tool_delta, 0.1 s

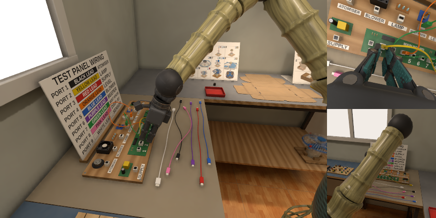R -61 408 489, -34 94 5, 13 -1 99, 15. Camera 462, 0 51 86, 100 0 0

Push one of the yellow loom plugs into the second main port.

R500500501500500500485
